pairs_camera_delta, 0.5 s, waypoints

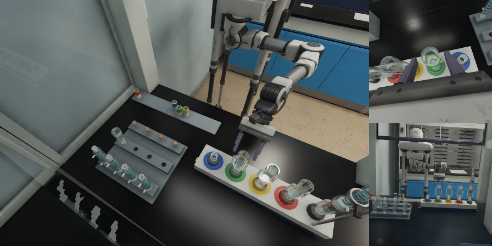R 218 106 664, -33 91 25, -86 -40 32, 62. Base. Camera 862, -4 -57 -82

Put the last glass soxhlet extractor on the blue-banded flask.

position x=-58 y=-67 z=+10 rotation rx=+0.0 ry=-0.4 rz=-0.5 | base forward=-1 left=+0 turn_left=+0.0
